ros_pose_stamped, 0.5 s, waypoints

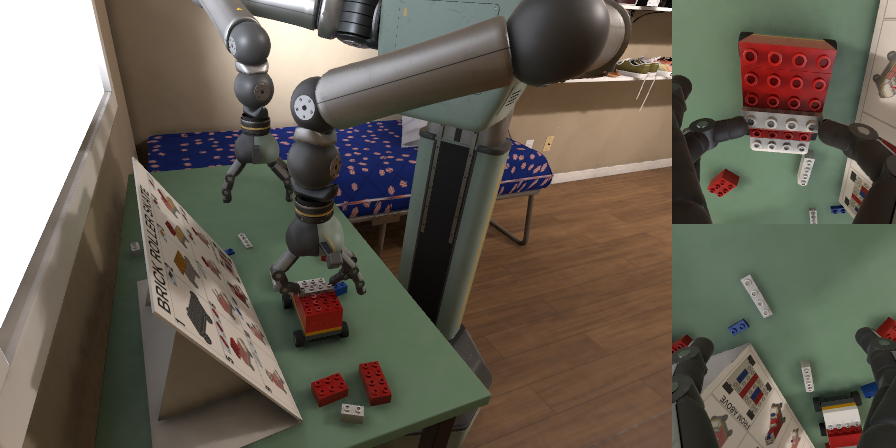R 391 -260 127, 0 -1 -100, -72 69 -1, 119, tips 0 -69 145, 23 103 129, 0 67 147, -23 99 132. L 511 10 85, -3 1 -100, 83 -55 -3, 52, tips 0 35 131, 23 -78 145, 0 -34 130, -23 -78 145. Base. Camera 928 355 530, -70 -51 -50, -62 79 5
right_pose: {position: {x: 0.3905, y: -0.2597, z: 0.1269}, orientation: {x: -0.394, y: 0.919, z: -0.003, w: 0.001}}
right_gripper: {position: 0.1186}
right_thumb: {thumb_x: 0.0000, thumb_y: -0.0694, thumb_z: 0.1454}
right_index: {index_x: 0.0230, index_y: 0.1027, index_z: 0.1290}
right_middle: {middle_x: 0.0000, middle_y: 0.0668, middle_z: 0.1468}
right_ring: {ring_x: -0.0230, ring_y: 0.0993, ring_z: 0.1321}
left_pose: {position: {x: 0.5114, y: 0.0102, z: 0.0845}, orientation: {x: -0.882, y: -0.472, z: 0.009, w: 0.011}}
left_gripper: {position: 0.0518}
left_thumb: {thumb_x: 0.0000, thumb_y: 0.0351, thumb_z: 0.1307}
left_index: {index_x: 0.0230, index_y: -0.0780, index_z: 0.1450}
left_middle: {middle_x: 0.0000, middle_y: -0.0343, middle_z: 0.1305}
left_ring: {ring_x: -0.0230, ring_y: -0.0779, ring_z: 0.1452}
base: {forward: 0.0000, left: 0.0000, turn_left: 0.000}

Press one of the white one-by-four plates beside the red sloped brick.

right_pose: {position: {x: 0.4033, y: -0.2757, z: 0.1086}, orientation: {x: -0.218, y: 0.976, z: 0.004, w: 0.002}}
right_gripper: {position: 0.0856}
right_thumb: {thumb_x: 0.0000, thumb_y: -0.0549, thumb_z: 0.1446}
right_index: {index_x: 0.0230, index_y: 0.1028, index_z: 0.1289}
right_middle: {middle_x: 0.0000, middle_y: 0.0465, middle_z: 0.1468}
right_ring: {ring_x: -0.0230, ring_y: 0.1019, ring_z: 0.1294}
left_pose: {position: {x: 0.5113, y: 0.0096, z: 0.0952}, orientation: {x: -0.881, y: -0.472, z: 0.013, w: 0.013}}
left_gripper: {position: 0.0583}
left_thumb: {thumb_x: 0.0000, thumb_y: 0.0378, thumb_z: 0.1354}
left_index: {index_x: 0.0230, index_y: -0.0890, index_z: 0.1390}
left_middle: {middle_x: 0.0000, middle_y: -0.0379, middle_z: 0.1372}
left_ring: {ring_x: -0.0230, ring_y: -0.0889, ring_z: 0.1392}
base: {forward: 0.0000, left: 0.0001, turn_left: 0.000}
